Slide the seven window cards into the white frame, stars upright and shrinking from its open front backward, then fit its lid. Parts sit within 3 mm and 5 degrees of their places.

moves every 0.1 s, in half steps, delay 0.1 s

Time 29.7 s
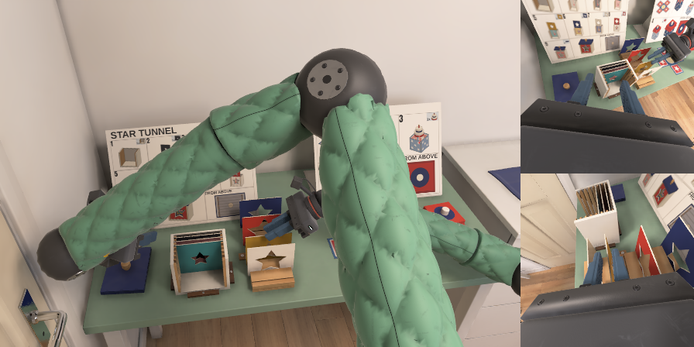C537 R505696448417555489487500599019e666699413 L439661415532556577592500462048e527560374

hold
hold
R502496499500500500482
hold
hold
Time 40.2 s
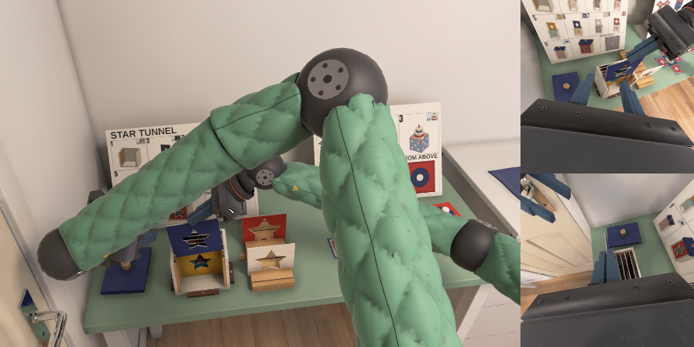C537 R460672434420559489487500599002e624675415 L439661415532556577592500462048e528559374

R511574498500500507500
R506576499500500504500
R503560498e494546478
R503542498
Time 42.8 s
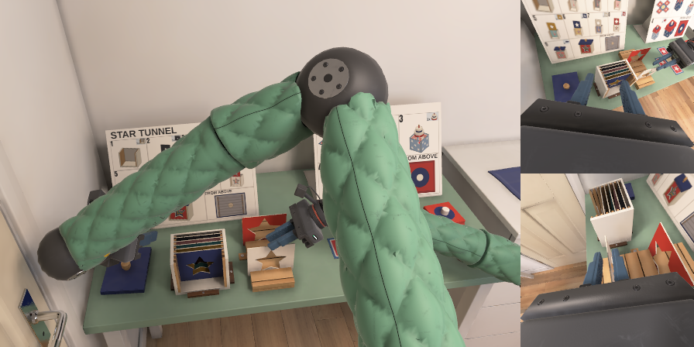C537 R507696439417554489487500599019e670698413 L439661415532556577592500462048e527559374

hold
R503496498
hold
hold
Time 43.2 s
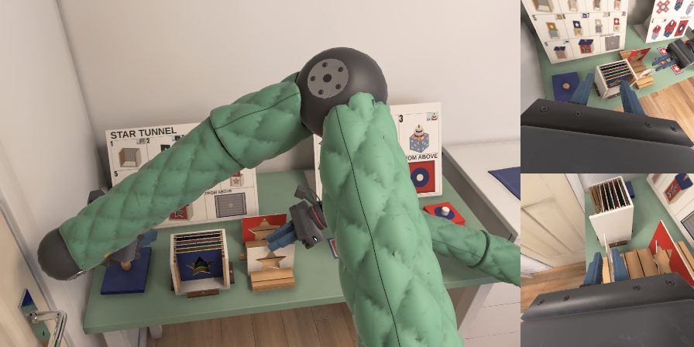C537 R507696439417554489487500599019e670698413 L439661415532556577592500462048e527559374

R502498499500500500482
hold
hold
hold
hold
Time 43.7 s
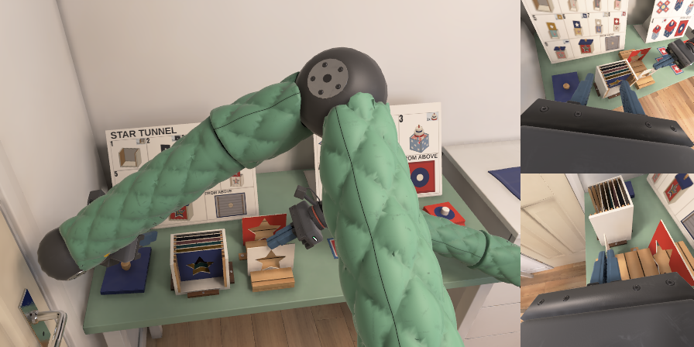C537 R507697439417554489487501599002e670698413 L439661415532556577592500462048e527559374

hold
R502486496
R501470497
R502442499
R502414499
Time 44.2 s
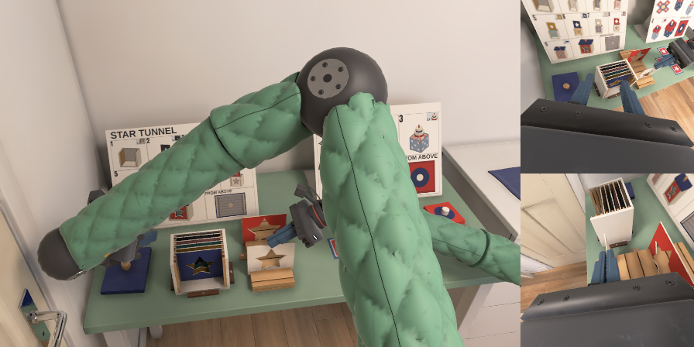C537 R507694439417554489487501599002e670697413 L439661415532556577592500462048e527559374

R500396496
R494386494
R475398494
R450408490502500499500
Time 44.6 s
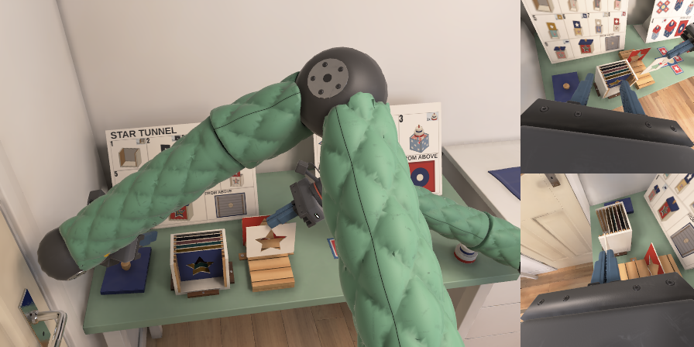C537 R506675439417554489487500599002e667687418 L439661415532556577592500462048e527559374

R423432483501500497500
R406462481501500495500
R398488481500500493500
R395500478500500493500
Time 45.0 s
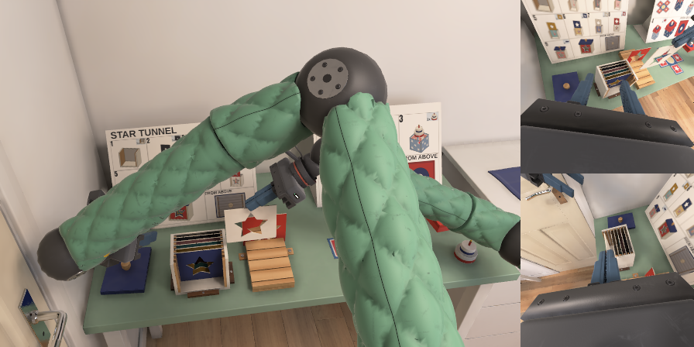C537 R491662436418556489486500599002e652676421 L439661415532556577592500462048e527559374

R396502477501500495500e388484482
R397504479502502496500
R415504482502502496500
R439500487
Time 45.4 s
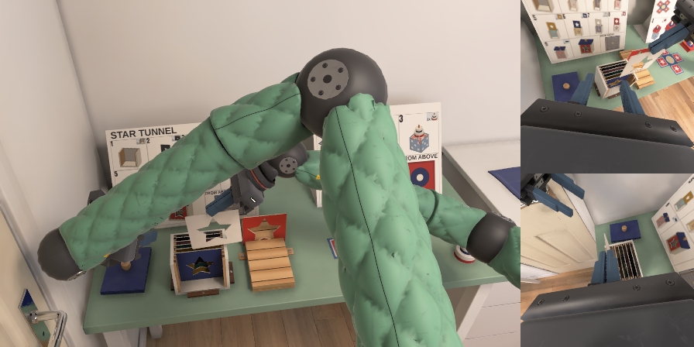C537 R469663432421560489486501599002e630671418 L439661415532556577592500462048e528560374

R466498494
R488498495500500500500
R501496497
hold
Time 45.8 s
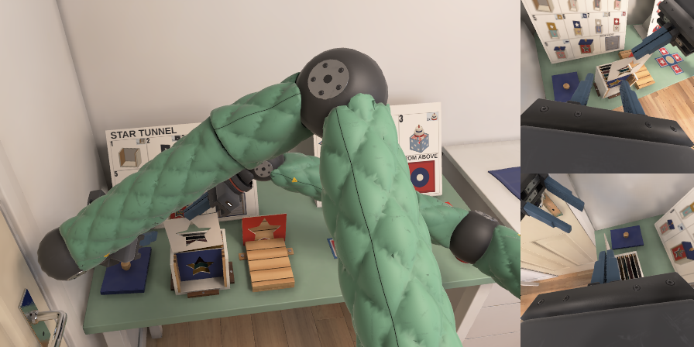C537 R460664430422561489486500599002e621668416 L439661415532556577592500462048e528559374

hold
R503510501498502501500
R505522501
R503526501497500499500
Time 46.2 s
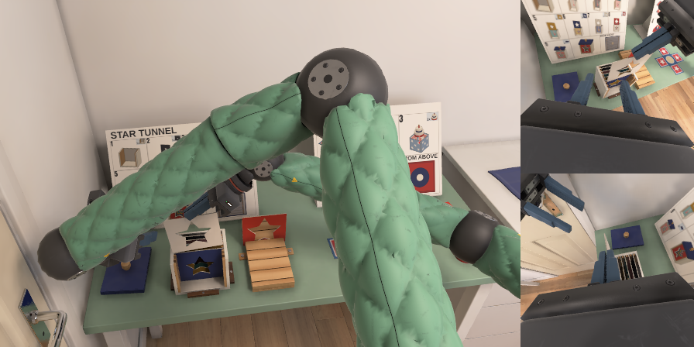C537 R460664431422561489487501599002e621669416 L439661415532556577592500462048e528559374

R499522498498500501500
R503524498499500505500
R512532500499500510500
R516546500499500510500
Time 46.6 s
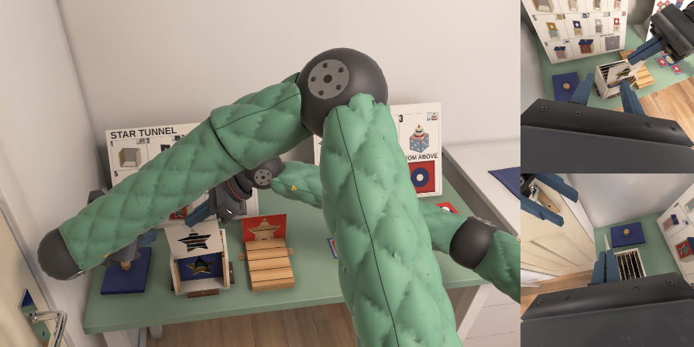C537 R460670431421560488487502599002e622673415 L439661415532556577592500462048e528559374

R513564499499500510500
R509572499500500507500
R506576499
R503560498499500503500
